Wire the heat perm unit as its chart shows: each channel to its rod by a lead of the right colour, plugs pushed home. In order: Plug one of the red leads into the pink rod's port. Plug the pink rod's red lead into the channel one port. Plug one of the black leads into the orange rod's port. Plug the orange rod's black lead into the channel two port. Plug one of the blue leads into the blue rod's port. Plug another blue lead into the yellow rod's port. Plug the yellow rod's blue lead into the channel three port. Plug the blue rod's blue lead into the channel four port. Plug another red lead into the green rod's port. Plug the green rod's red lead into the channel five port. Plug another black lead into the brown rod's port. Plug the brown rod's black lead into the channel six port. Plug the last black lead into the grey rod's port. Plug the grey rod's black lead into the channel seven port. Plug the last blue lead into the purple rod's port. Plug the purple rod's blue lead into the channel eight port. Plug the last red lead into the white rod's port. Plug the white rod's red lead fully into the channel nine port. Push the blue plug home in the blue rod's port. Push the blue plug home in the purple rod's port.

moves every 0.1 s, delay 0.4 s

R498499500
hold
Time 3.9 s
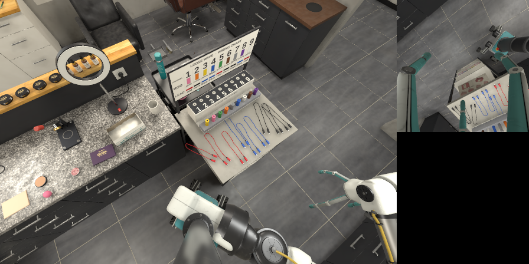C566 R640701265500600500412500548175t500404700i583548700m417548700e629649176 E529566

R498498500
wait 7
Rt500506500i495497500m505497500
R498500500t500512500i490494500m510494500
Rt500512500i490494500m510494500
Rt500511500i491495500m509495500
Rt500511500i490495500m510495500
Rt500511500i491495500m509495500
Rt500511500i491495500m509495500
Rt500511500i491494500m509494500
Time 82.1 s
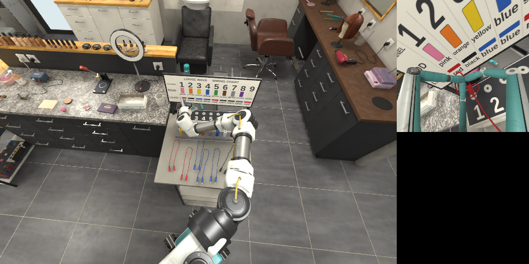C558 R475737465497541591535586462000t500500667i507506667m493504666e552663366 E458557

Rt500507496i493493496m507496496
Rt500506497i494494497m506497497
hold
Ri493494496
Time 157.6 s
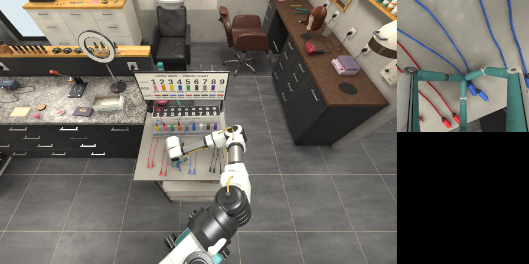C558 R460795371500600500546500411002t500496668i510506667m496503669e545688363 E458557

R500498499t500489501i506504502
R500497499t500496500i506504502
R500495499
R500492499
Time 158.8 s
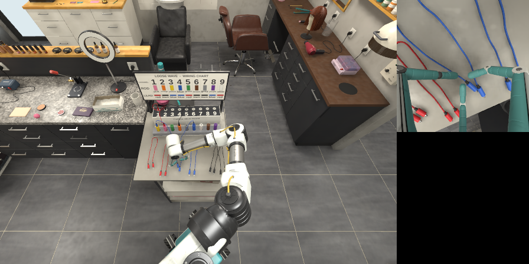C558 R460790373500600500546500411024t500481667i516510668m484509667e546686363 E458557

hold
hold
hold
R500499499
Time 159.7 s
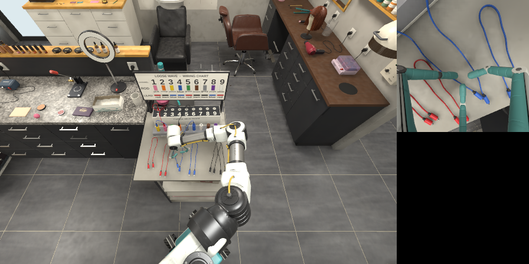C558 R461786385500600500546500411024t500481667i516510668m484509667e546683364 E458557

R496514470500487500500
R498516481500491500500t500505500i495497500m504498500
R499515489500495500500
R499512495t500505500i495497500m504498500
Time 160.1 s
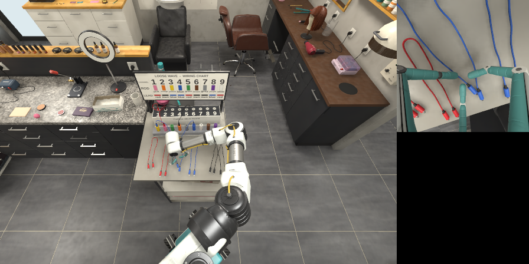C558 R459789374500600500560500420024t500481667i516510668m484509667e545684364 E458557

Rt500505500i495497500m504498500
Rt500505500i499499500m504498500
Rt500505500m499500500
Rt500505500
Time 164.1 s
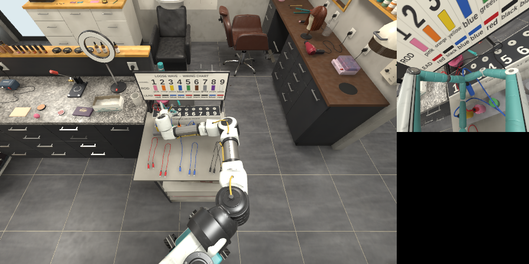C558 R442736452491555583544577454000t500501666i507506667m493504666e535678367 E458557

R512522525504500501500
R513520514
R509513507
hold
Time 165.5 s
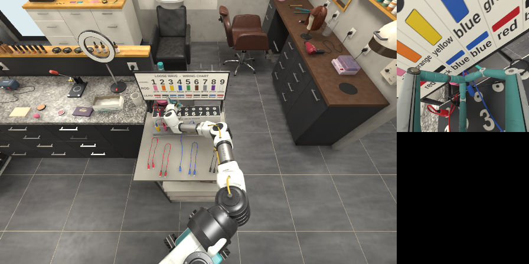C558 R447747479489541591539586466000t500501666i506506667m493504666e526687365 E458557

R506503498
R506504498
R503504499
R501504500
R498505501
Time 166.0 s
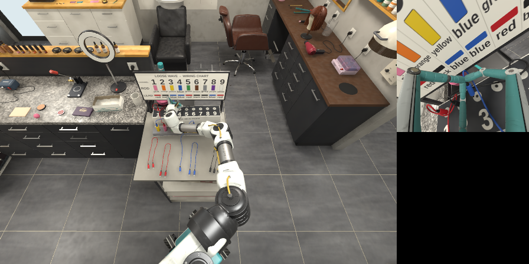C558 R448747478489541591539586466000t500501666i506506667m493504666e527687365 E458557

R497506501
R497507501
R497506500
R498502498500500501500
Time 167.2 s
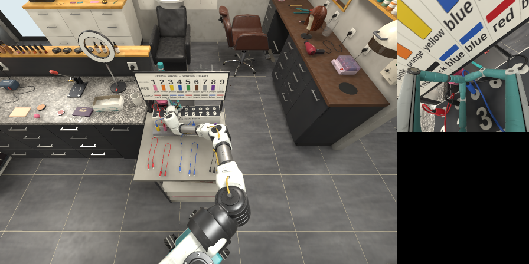C558 R447751478489541591535587465000t500501666i506506667m494504666e525689364 E458557

R497501492500501502500
R498505493500501502500
R499509495
R500513497
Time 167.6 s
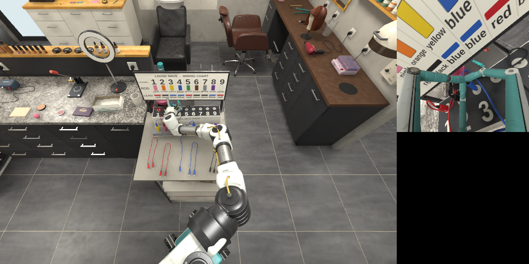C558 R445750476489541591532588465000t500501666i506506667m494504666e526689364 E458557

R501516499
R501517498
R501517498
R501515497
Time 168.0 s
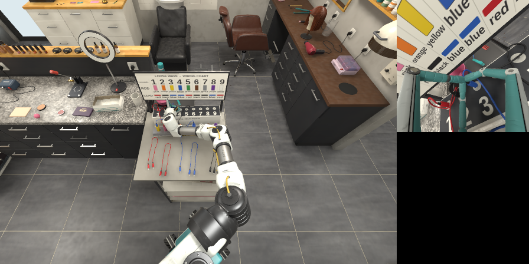C557 R445751475489540591530589464000t500500666i506505666m493503666e526690364 E458557

hold
R501511498
R501507499
R500502499
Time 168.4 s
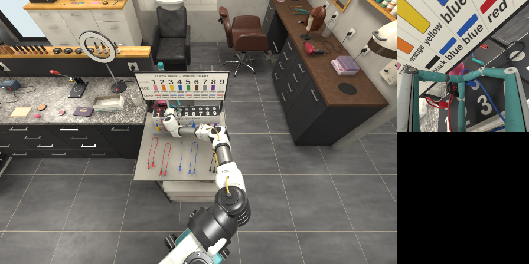C557 R445753476489540591530589464000t500498666i507503666m493501666e524692365 E458557

R500500499
hold
hold
hold
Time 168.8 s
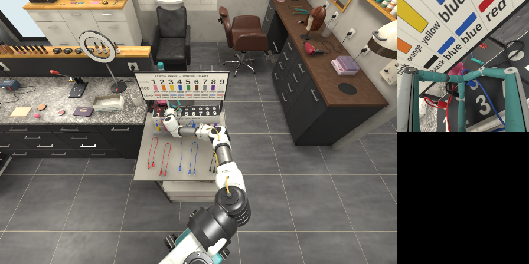C557 R445753476489541591530588464000t500498666i507503666m493501666e525692365 E458557

R500500498t500514492m514494491
R501499498t500507495i490494493m509497494
R501499497t500493499i501500498m499503499
Rt500484502i508505501m492507502
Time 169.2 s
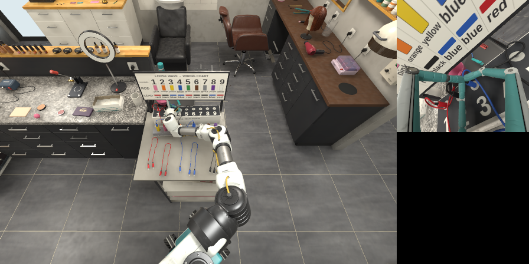C557 R445753475489541591530588464000t500499666i507504666m493502666e525691364 E458557

R501498495t500482503i509506502m491508503
R501496492t500486502i508507502m492505502
R501495489t500496500i503502500m497502500
R501495487t500501500m499500500
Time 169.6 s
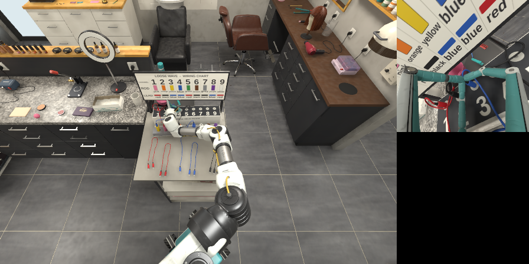C558 R445753475489541591530588464002t500495665i509503666m493503665e526691363 E458557

R501492485i499499500
R502488483
R503483478499500499500t500501500
R503479471498500499500
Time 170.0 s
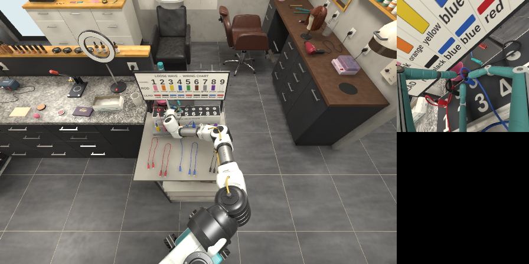C558 R446752472489540591530588464027t500479667i517510667m484510667e527691363 E458557

R503476461495500499500e521482505
R503474452493500498500e523481504
R504472446491501497500
R504473443490500496500
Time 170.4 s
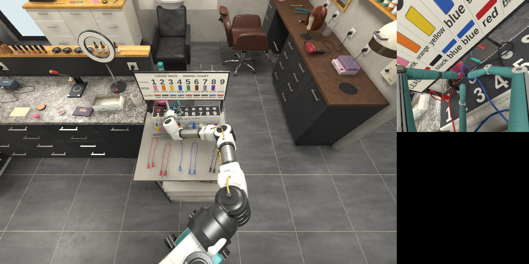C558 R446749466489541591530588464025t500482668i516509668m484509668e531689364 E458557

R505477440489501496500
R506484438488500496500
R507494437488501497500
R508504438488500497500
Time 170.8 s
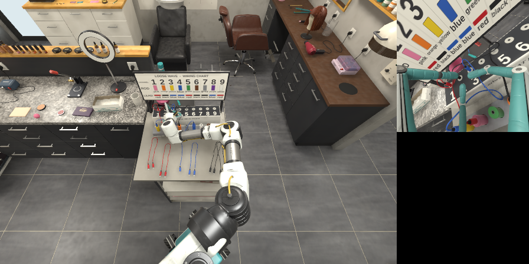C558 R448741450490548587532584457024t500482668i516509668m484509668e539684365 E458557

R510515439489501497500
R510522442490500497500
R510527443490500497500e505506497
R511530444489500496500
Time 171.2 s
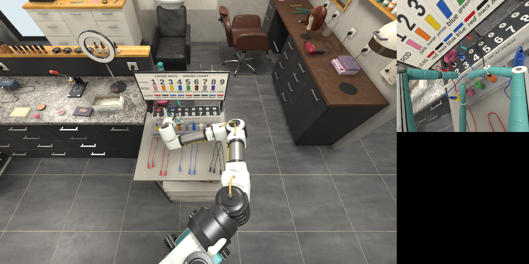C558 R450737430492560580535577446024t500482668i516509668m484509668e545680365 E458557

R511532446489500496500
R512535447488500496500
R513539451487500497500
R514542453486500496500
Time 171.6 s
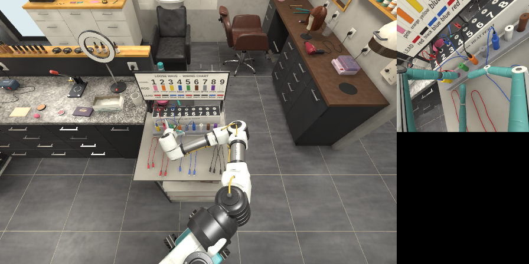C558 R453746410493569572538568438024t500482668i516509668m484509668e547682364 E458557

R514544457485500496500
R514545459485500496500
R513543463486500496500
R512538467488500497500
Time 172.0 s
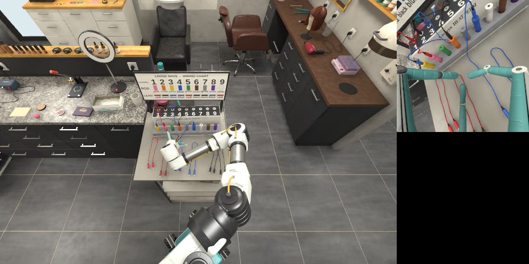C558 R458759392496579562541557429024t500482668i516509668m484509668e548685363 E458557

R508525478492500498500
hold
R501502496498500500500
hold
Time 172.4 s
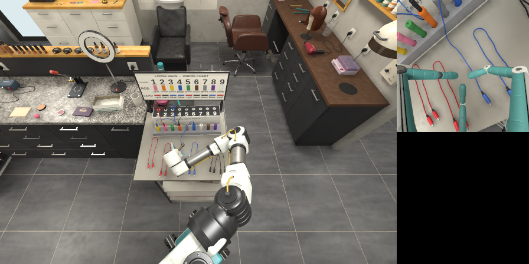C558 R463775378501588547543543420024t500482668i516509668m484509668e549690361 E458557

hold
R500505494493498500500
R499511489486496499500
R499516485481494499500
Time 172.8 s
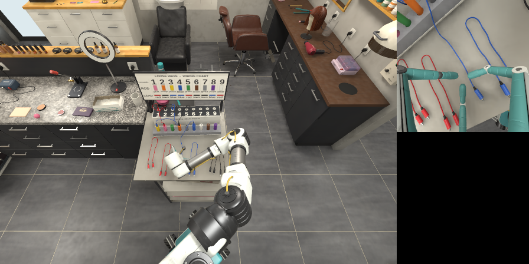C558 R465780373502591542543538418024t500482668i516509668m484509668e549692360 E458557

R498517483480494500500
R498517483479494500500
R499517483480495500500
R499517487483495500500e499496502
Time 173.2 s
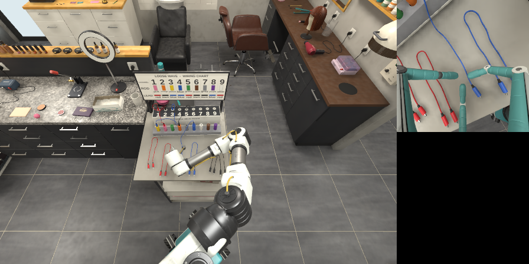C557 R465783371501594534546529416024t500482668i516509668m484509668e550691361 E458557

R499517490487497500500t500503500i498499500m503499500e498498502
R499515493492498500500t500505500i496497500m505498500
R500513495495499500500t500505500i496497500m504498500
Rt500505500i496498500m504497500
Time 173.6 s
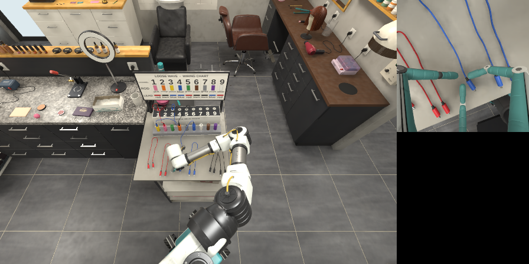C558 R464790364500599510552509415024t500482668i516509668m484509668e551690361 E458557

Rt500505500i495498500m504497500
R500500498t500505500i495498500m504498500
Rt500505500i500501500m500501500
Rt500505500
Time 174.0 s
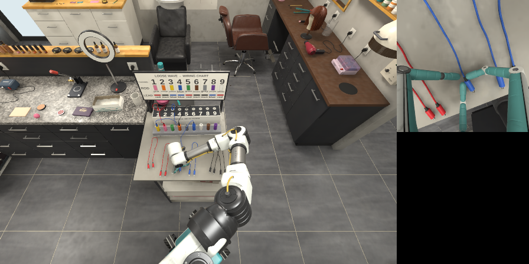C558 R464795361500600500554500416014t500487668i512507667m488507667e550689361 E458557

Rt500505500
Rt500505500
Rt500505500
Rt500501500i498498499m502499499
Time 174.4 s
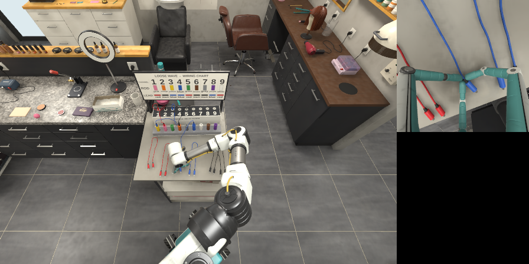C558 R464795361500600500554500416007t500494667i510507668m490505668e549690361 E458557

Rt500502498i495495497m506497497
Rt500504496i492494495m508495495
Rt500505496i492494495m508495496
Rt500504497i494495496m505497497
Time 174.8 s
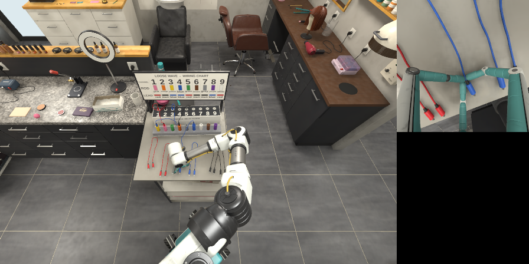C558 R464795361500600500554500416005t500499667i511508668m490506668e549690361 E458557

R500499500t500502499i497497498m502499499
hold
Rt500503499m503499499
Ri496496498
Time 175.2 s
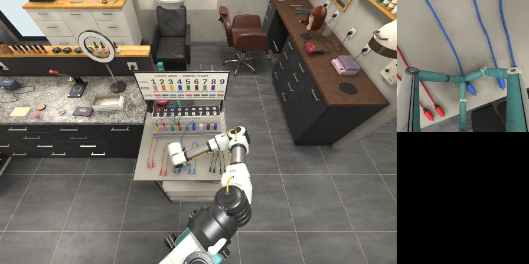C558 R464796361500600500554500416000t500499666i509506667m493504666e549690361 E458557

Rm504498498
Rt500504498i495496497
hold
R500493499t500507496i492494495m508496496
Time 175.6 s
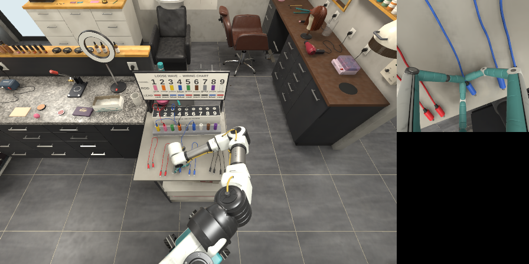C558 R464796361500600500554500416001t500499666i509507667m492504666e549690361 E458557

R500481500501500500500t500510494i488491492m512493493
R502468507504500501500i487491492
R506461518509501501500t500510493m512493492
R511460531514501502500t500510493i488491492m513493492
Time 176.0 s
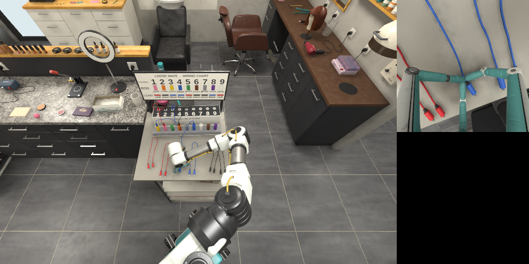C558 R464796361500600500554500416001t500499666i509507667m493504666e549690361 E458557

R513460540518502502500i487491492
R515460545521502502500t500511493m513492492
R515460546522502502500i487491491
R515459546522502503500m514492491
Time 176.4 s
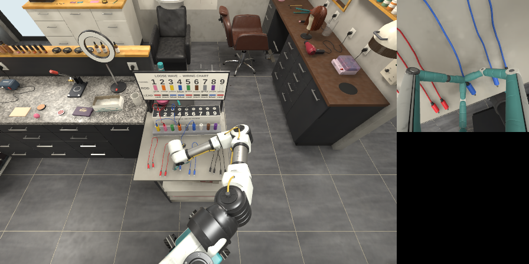C558 R465786366499600506553506416000t500500666i507505666m493504666e552686362 E458557

R515459546521502503500i486491491
R514459546520502503500t500512492
R513459546519502502500i486490490m515491491
R512458545517502502500
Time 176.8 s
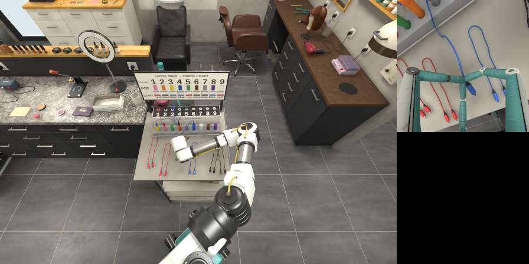C558 R470772383496596529551527419000t500500666i507505666m493504666e560681361 E458557

R510457545516501502500
R509457546516501503500
R507459547516501503500
R506463549516501503500
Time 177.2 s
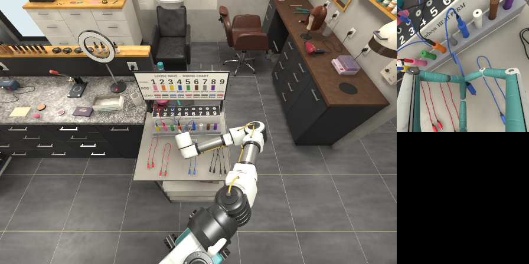C558 R474758401494586550548547426000t500500666i507505666m494504666e566676359 E458557

R502468552516501503500
R498477556517501503500e494499503
R493486558517501503500
R489495559516501503500
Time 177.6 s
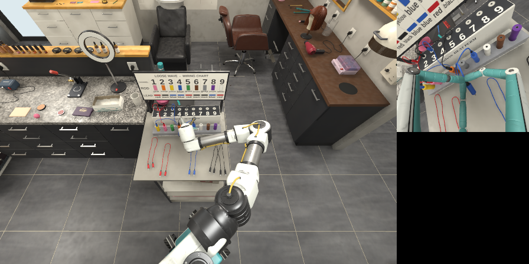C558 R477743418493575565546561435000t500500666i507505666m494504666e571672358 E458557

R486501558515501503500
R485503558513501503500
R483504558512501502500
R482506557511500502500
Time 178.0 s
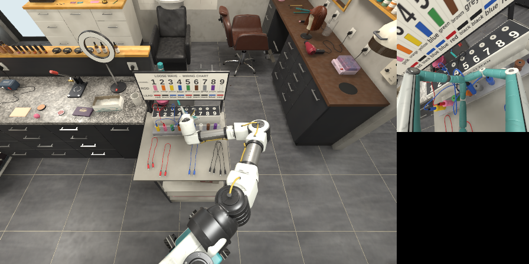C558 R476735439491562578542573447000t500500666i507505666m494504666e569672359 E458557

R480509555510500502500
R480514547508500502500
R481518536
R483521524503500501500
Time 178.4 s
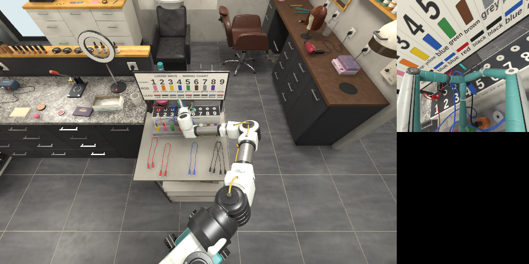C558 R471736460491549587540582458000t500500666i506505666m494504666e560677361 E458557

R486520514
R489515507t500511493i488491492m513492492
R494508502t500507497i493494496m508495496
Rt500505498i494495497m506496497
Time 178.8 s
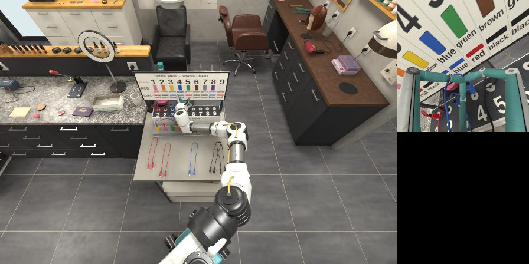C558 R465741476491542590538585464000t500500666i506505666m494504666e547684363 E458557

hold
hold
Rm507496496
hold
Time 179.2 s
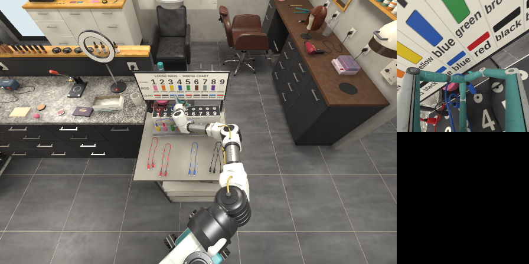C558 R461746479490541591538586465000t500500666i507505667m493504666e539688363 E458557

hold
hold
hold
hold
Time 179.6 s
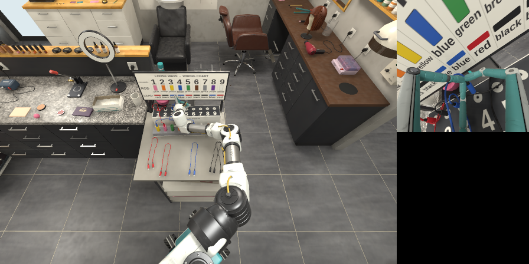C558 R461746479490541591538586465000t500500667i507505667m493504667e539688363 E458557

hold
hold
hold
hold
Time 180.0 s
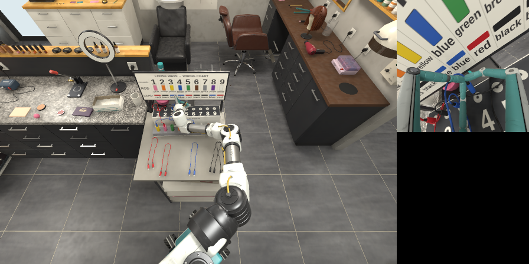C558 R461746479490541591538586465000t500500667i507505667m493504667e539688363 E458557

hold
hold
hold
hold
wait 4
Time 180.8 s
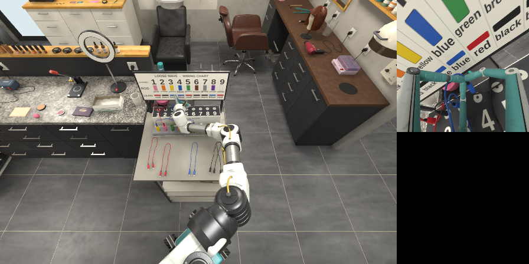C558 R461746479490541591538586465000t500500667i507505667m493504667e539688363 E458557

R499494496
R499490494e502494502
R499489492
R500491490
R500495488
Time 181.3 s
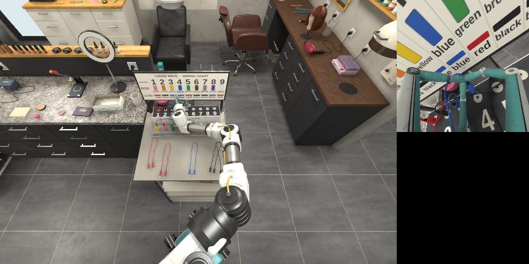C558 R461746479490541591538586465000t500500667i507505667m493504667e539688363 E458557

R501498486
R501502488
R500505490
R500508495
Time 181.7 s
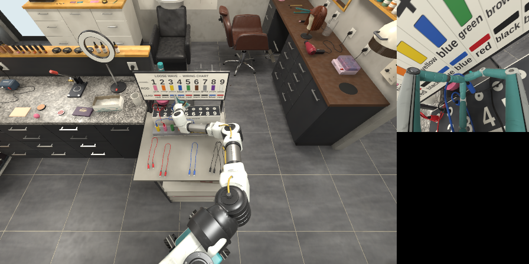C558 R461744478490541591538586465000t500500667i507505667m493504667e541686364 E458557

R499510498
R500510501
R500509502
R499505505
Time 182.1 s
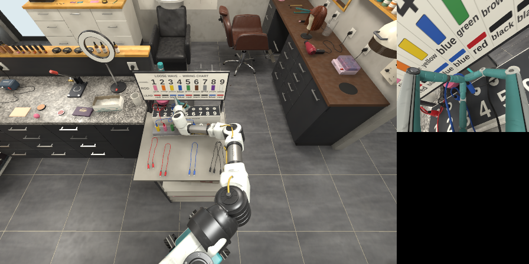C558 R461745474490541591538586465000t500500667i507505667m493504667e542687363 E458557

R499501507
R499498506
hold
hold
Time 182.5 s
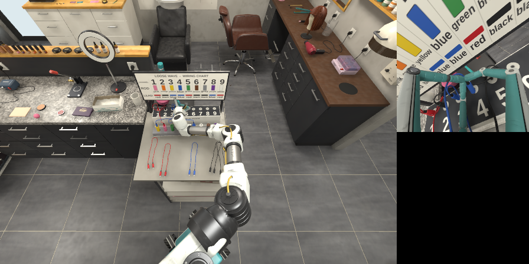C558 R461748474490541591538586465000t500500667i507505667m493504667e541688363 E458557

hold
R500500501
R500501503
R499502504
